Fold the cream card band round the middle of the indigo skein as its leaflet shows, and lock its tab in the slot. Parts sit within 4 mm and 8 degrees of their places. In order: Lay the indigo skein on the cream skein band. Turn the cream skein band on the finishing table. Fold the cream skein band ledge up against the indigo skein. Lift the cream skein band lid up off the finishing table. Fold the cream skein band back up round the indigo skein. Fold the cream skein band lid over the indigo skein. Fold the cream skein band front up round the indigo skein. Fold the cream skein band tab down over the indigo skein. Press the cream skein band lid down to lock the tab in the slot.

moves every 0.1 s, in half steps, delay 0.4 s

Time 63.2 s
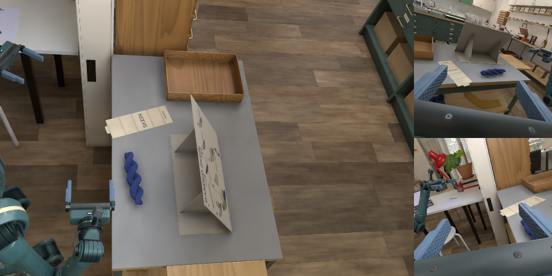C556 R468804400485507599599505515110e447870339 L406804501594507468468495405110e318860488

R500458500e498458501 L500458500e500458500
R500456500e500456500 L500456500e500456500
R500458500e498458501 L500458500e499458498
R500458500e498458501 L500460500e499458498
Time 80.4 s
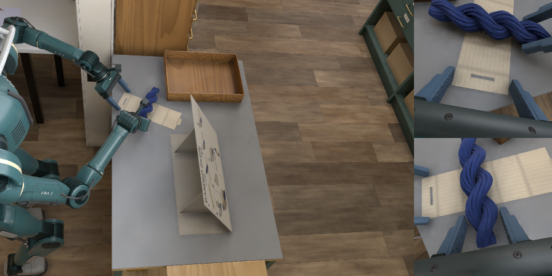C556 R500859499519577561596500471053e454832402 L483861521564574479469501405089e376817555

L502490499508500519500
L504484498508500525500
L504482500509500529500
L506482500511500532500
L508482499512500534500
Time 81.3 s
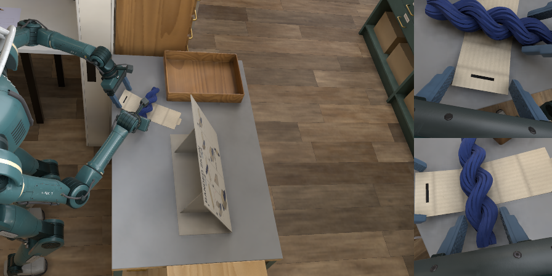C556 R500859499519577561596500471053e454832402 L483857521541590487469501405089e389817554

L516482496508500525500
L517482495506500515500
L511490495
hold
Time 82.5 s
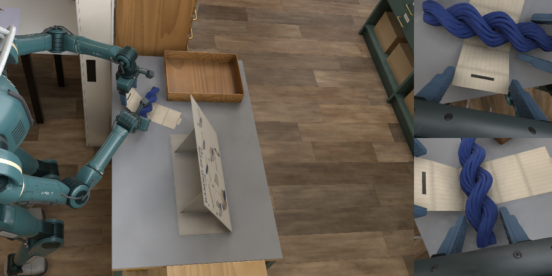C556 R500859499518577561596500471053e454832402 L488850520508600498469501405089e415813546

L499502503499500498500
L491504504498500490500
L480508508494498481500
L469512513491500471500
L461514516488500466500
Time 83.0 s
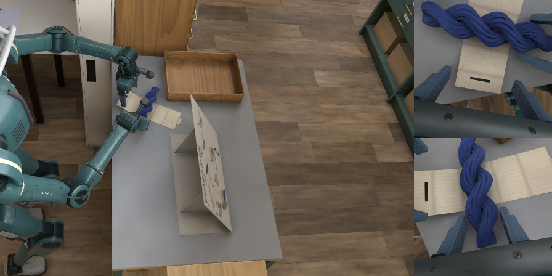C556 R500859499518577561596500471053e454831402 L488850519508600498468501405099e415813546

L459512515488500464500
L460512514487500462500
L470516510487500462500
L480522508488500464460
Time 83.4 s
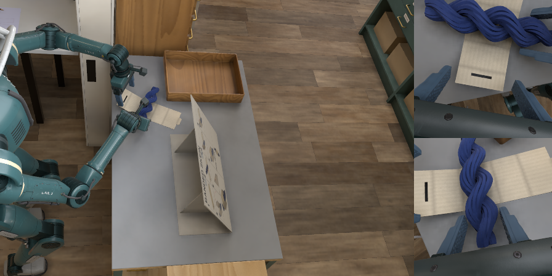C556 R500859499518577561596500471053e454831402 L484851521521598495469502405099e405814551

L491526504488502464460
L499526503488502464464
L510520498490500470500
L524512495493500477500
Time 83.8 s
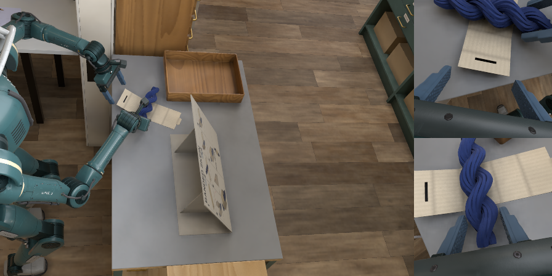C556 R500859499518577561596500471053e454831402 L476854524546588486469501405099e381812559

L540494488
L550476484498500494500
L555460482
L555456482
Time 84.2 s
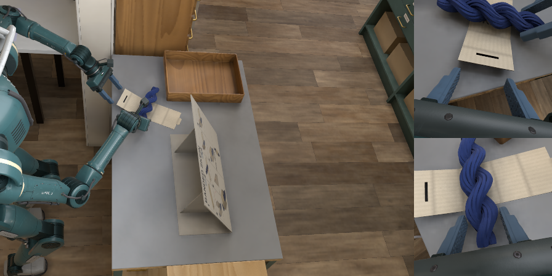C556 R500859499518577561596500471053e454831402 L475859524565573479468501405067e368809559

L557458481501500502500
L557470481
L555480482502500504500
L552486483502500506500
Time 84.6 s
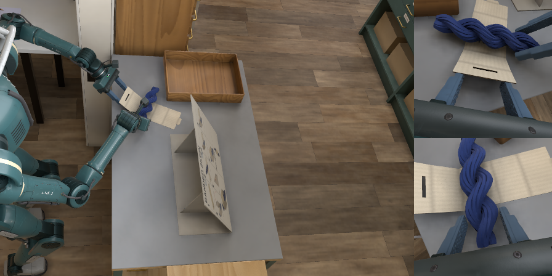C556 R500859499518577561596500471053e454831402 L484855521570568478468501405058e374815557

L546490486502500510500
L540494488504500516500
L536504488507500523500
L530510490509500527500
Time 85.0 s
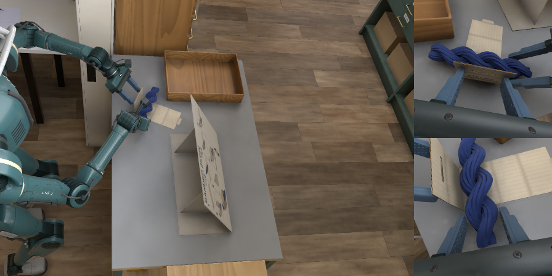C556 R500859499518577561596500471053e454831402 L496848517569569478468501405058e388820553

L523516493510500530500
L509520496510500530500
L491518504508500525500
L475514508505500517500
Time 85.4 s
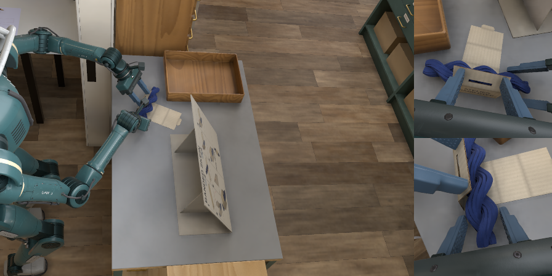C556 R500859499519577561596500470053e454831402 L504847514561577481468501405058e401820549

L468508511
L470506510502500504500
L481506508
hold
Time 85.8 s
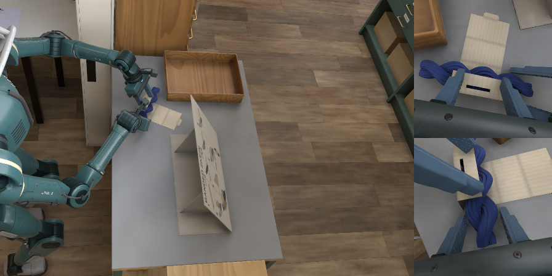C556 R500859499519577561596500471053e454831402 L506850513544589486468501405058e413817545

hold
hold
hold
hold
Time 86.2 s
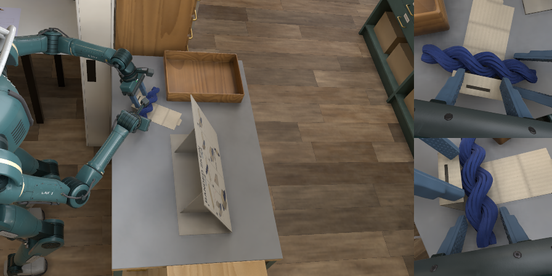C556 R500859499519577561596500471053e454831402 L500851515540591488468501405058e409817547

hold
L501502502
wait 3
L513480501
L530462501502500504522
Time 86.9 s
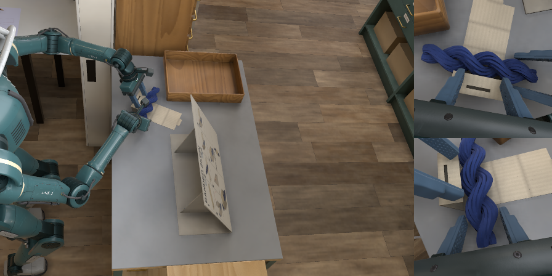C556 R500859499519577561596500471053e454831402 L500851515540591488468501405058e409817547

L561460490503500507500
L585478481503500512540
L599496473503500514537
L597510469506500515500
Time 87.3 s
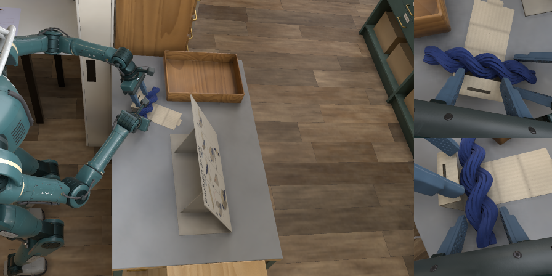C556 R500859499519577561596500471053e454831402 L502848516540591488468501405058e410816547

L585528465507500517500
L570542465506500515500
L544552476504498509500
L524556486
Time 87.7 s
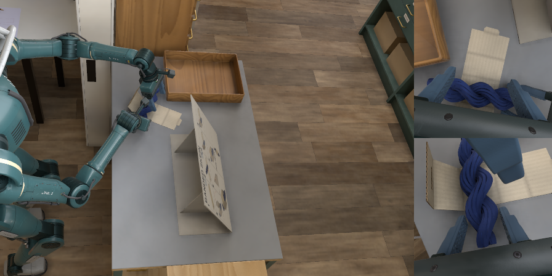C556 R500859499519577561596500471053e454831402 L519844511532594490468500405090e428810537

L509540496
L504518498
hold
hold
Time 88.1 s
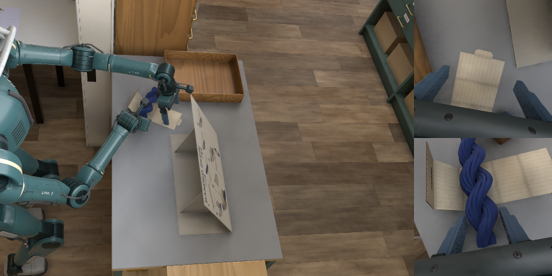C556 R500859499519577561596500471053e454831402 L532853505523597493469501405104e444802519

L500518506500502500497
L502532510
L501536508
L501528502
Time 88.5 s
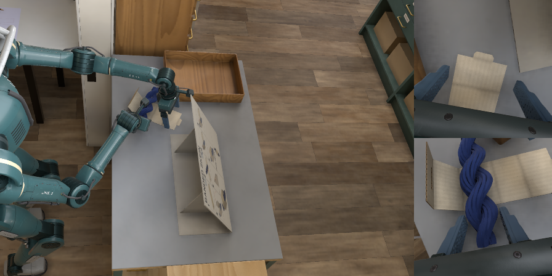C556 R500859499519577561596500471053e454831402 L532856505523597494469501405104e445803516

L501518502
L500510500
hold
hold
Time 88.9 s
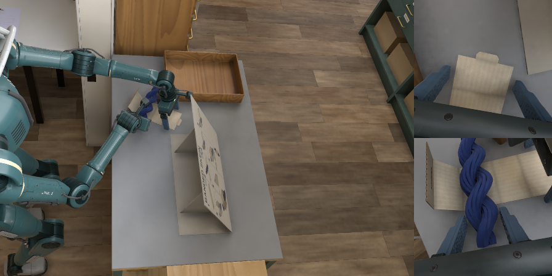C556 R500859499519577561596500471053e454831402 L532862506523597493468501405101e445803515

L500510500500500500484
hold
hold
hold
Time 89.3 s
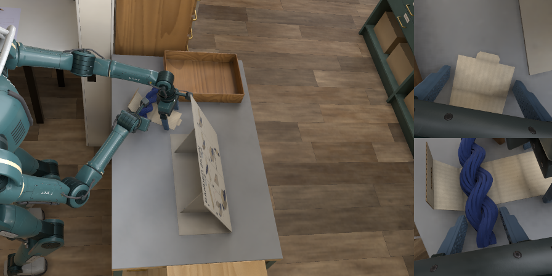C556 R500859499519577561596500471053e454831402 L532862506523597494468501405101e445804515

L501508502
L501494502499500498495
L499478503498500494500
L497470503494500485500e469528541
L497472503492500475500
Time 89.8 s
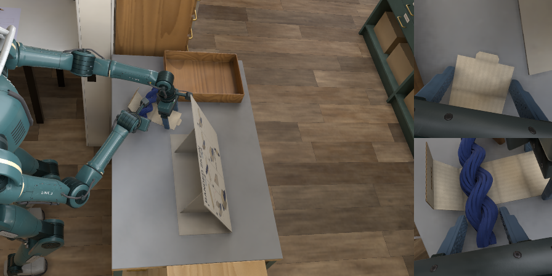C556 R500859499519577561596500471053e454831402 L532862506523597493468501405089e445804515

L495478504490500470500
L493480505491502471500
L494488502493502483500
hold
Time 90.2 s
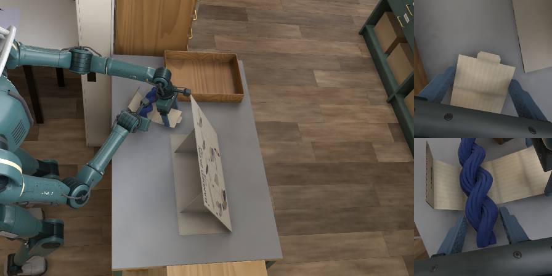C556 R500859499519577561596500471053e454832402 L532858506531595491468501405084e442806519

hold
hold
R500500500500500500500 L500500500
hold
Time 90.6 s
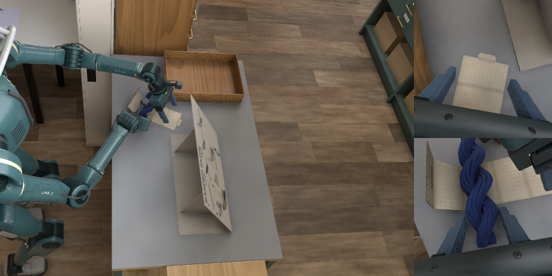C556 R500859499519577561596500471053e454832402 L531854507546588486467501405084e432814529

hold
hold
hold
R500506500498500501500 L501502502500500500519
R501512497496500502500 L500502500
